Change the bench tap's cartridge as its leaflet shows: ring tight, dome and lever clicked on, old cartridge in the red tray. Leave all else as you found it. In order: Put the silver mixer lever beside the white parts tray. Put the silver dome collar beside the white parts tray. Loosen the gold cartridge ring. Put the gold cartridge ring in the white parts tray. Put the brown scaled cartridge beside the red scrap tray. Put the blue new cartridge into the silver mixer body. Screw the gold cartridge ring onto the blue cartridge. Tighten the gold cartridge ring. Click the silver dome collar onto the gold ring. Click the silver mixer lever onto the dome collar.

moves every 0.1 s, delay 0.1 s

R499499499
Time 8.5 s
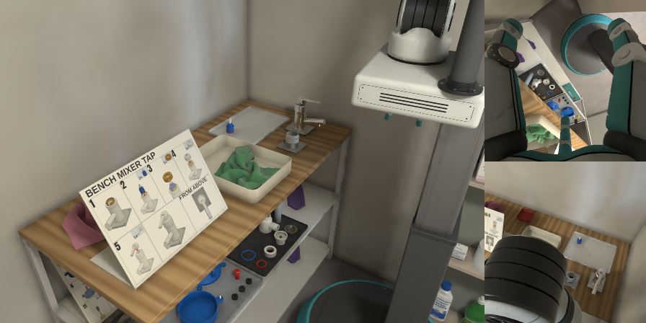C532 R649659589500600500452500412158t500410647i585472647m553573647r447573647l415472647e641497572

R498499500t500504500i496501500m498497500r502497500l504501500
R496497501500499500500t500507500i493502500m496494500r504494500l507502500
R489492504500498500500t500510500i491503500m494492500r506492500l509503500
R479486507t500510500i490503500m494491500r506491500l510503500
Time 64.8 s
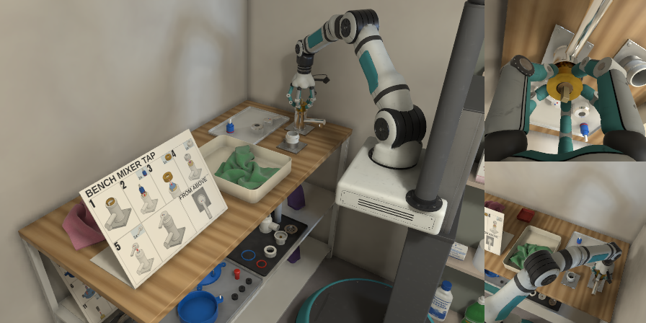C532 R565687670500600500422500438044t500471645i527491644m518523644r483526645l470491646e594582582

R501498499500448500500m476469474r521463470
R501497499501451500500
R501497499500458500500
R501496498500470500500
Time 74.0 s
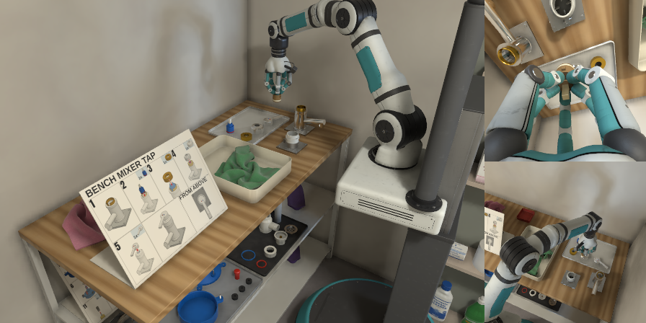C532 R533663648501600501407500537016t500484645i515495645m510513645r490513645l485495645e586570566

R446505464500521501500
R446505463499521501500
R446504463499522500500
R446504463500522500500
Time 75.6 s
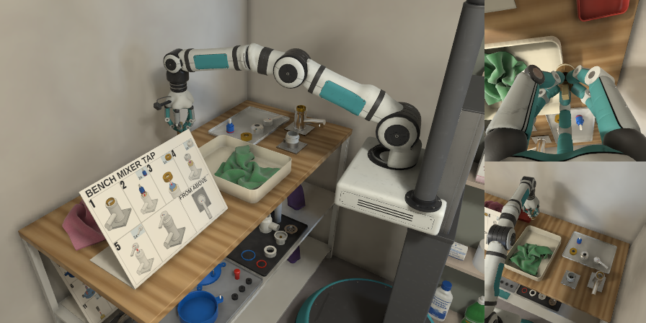C532 R438674582494600503515498599016t500485645i515495645m510513645r490513645l485495645e537606545

R460503472503507514500
R469502479503502512500
R481500488502499509500
R492499494501499505500
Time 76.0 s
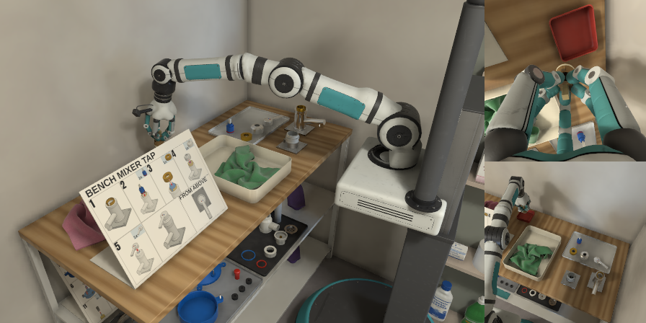C532 R424675573479598507522498598016t500485645i515495645m510513645r490513645l485495645e535608540

R499498500
Rt500525482i466510473m481471472r521472472l532510474
Rt500521486i471509479m484475478r519476478l527508480
hold
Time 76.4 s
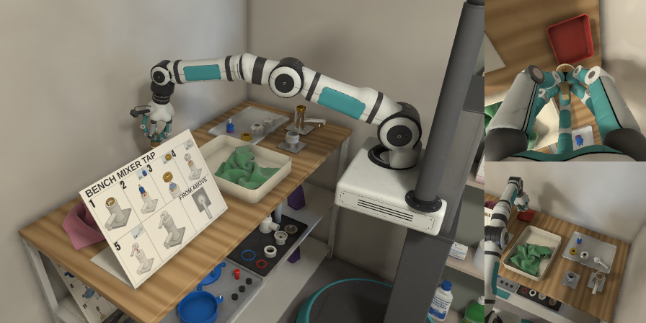C532 R422675572477597507521498598016t500484645i515495645m510513645r490513645l485495645e535608539

hold
hold
R503499501
hold
R503498501
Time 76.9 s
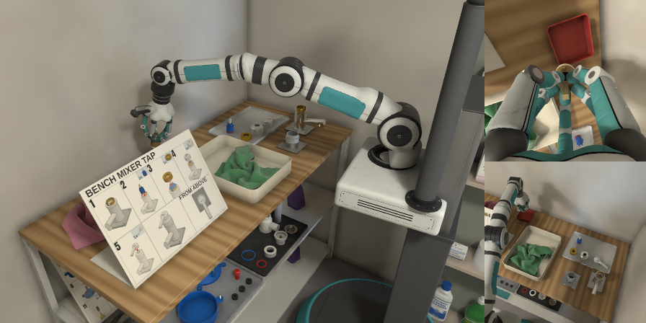C532 R422675572477597507521498598016t500484645i516495646m510513645r491513645l485495645e535607539

hold
hold
hold
B503500500
B511502500
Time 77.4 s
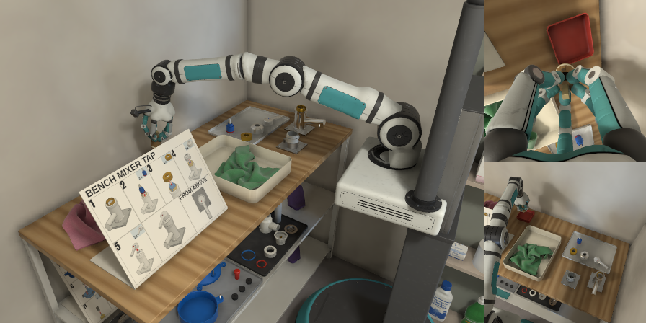C532 R422675572477597507521498598016t500484645i516495646m510513645r491513645l485495645e535607540

B521504500
B527504500
B525503500
B515502500
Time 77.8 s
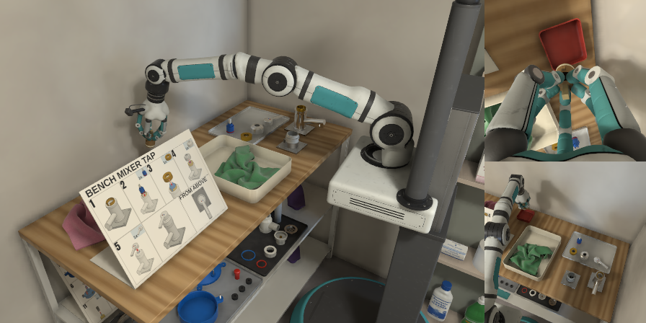C532 R414676576477597507521498598016t500484645i516495646m510513645r491513645l485495645e526608543

hold
hold
hold
hold
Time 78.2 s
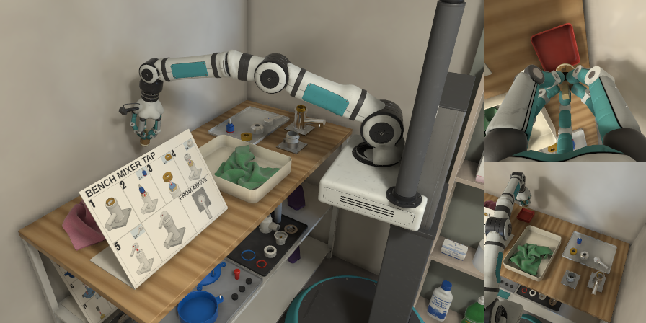C532 R412674576476597507521498598016t500484645i516495646m510513645r491513645l485495645e525606543

hold
hold
hold
R502499500
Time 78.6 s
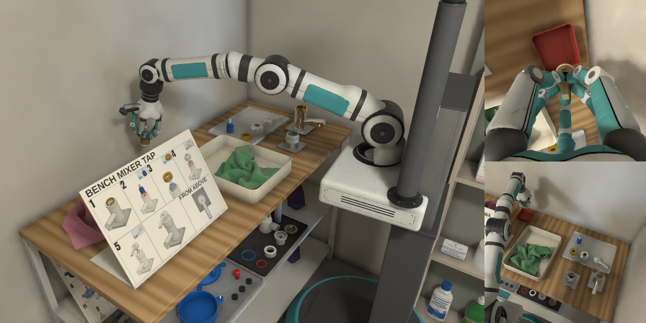C532 R412675577477597507521498598016t500484645i516495646m510513645r491513645l485495645e525607543

R502502500
R502507500
R501520498500500499500
R500535497499499498500
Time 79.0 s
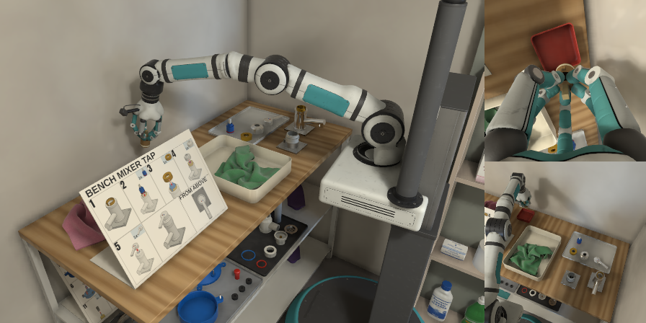C532 R412677576477597507521498598016t500484645i516495646m510513645r491513645l485495645e524609544

R499547497
R500550497
R501541497t500523484i469510476m482473476r519474475l528508479
R502528499t500526481i465511472m480470471r521471471l532509475
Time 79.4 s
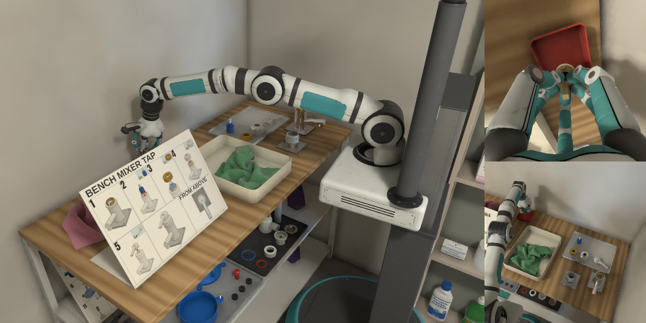C532 R411698575479598506520498598016t500484645i516495646m510513645r491513645l485495645e521618544

R502516500t500529478i462512467m478468467r523468466l535511470
R502510500t500524483i468510475m482472474r520473474l530509477
R501506500t500522485i471509478m484475478r518475477l526508481
R501503500
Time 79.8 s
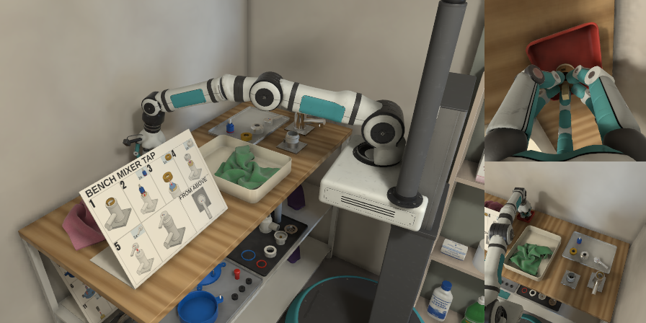C532 R411705575478597506520498598016t500484645i515495645m510513645r490513645l485495645e521621544

R502501500
hold
R502498500
hold
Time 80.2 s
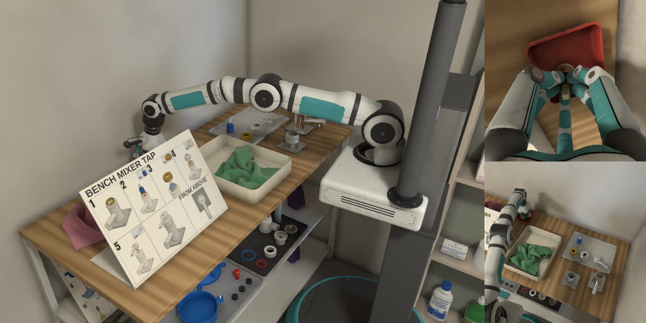C532 R411706575478597506520498598016t500484645i516495646m510513645r490513645l485495645e521622544

hold
hold
R501498500t500512494i484505491m491486491r510486491l514504492
R500498501t500501500i499500500m500499500r500499500l501500500
R499498501500500501500t500499500i501500500m500501500r500501500l499500500
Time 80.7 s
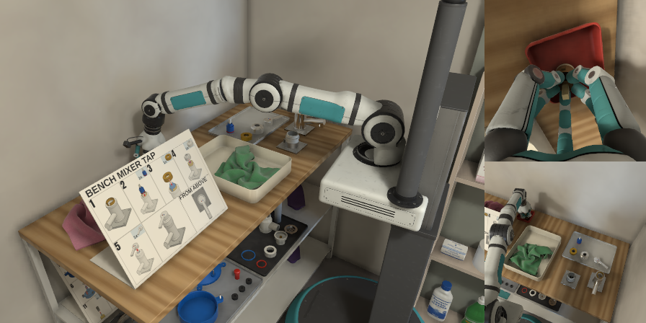C532 R411706575478597506520498598017t500484646i516495646m510513646r490513646l485495645e521623544

R498498501501500502500m500500499
R497498501501500503500t500500499i500500499m500500499r500500499l500500499
R497498501t500499499i500500499m500500499r500500499l500500499
R499498502500500502500t500495499i504499499m503503499r497504499l496498499
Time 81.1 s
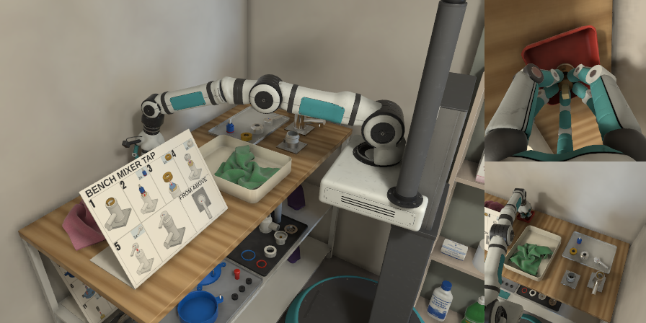C532 R409705575476597507520498598021t500482646i518494646m511515646r489515646l483494646e520623544

R501499501t500493500i506498500m504505500r496505500l494498500
Rt500495501r496505501l493498501
Rm502503501r498503501l496499501
R502498500m500501501l498500501
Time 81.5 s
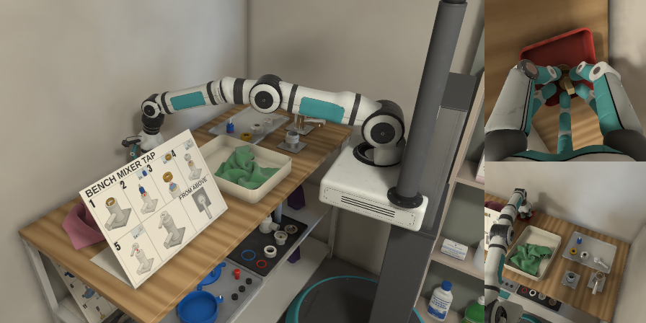C532 R408705576475596507520498598033t500476646i523493646m515520646r486519646l477492646e521623544

R502496500
R502492501
R504481503500500499500
R509470508500501498500
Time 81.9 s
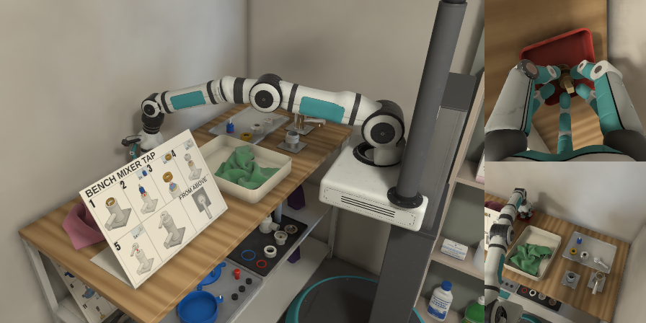C532 R409703576475597507520498598033t500475646i524492646m515520646r485520646l476492646e521621544

R519464520498503496500
R531465532497507493500t500497500i502499500m502502500r499502500l498499500
R539475541496514491500t500495500i505498500m503504500r497504500l495498500
R543485545495520491500t500495500
